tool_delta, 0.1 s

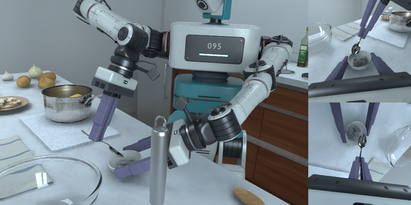R -133 312 687, -32 91 -24, -41 -37 -84, 7. L -58 365 659, -86 48 18, 14 -12 98, 82. Camera 1294, 1 30 95, 100 -4 0

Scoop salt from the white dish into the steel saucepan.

R502494509488496502494 L500500500500500500494
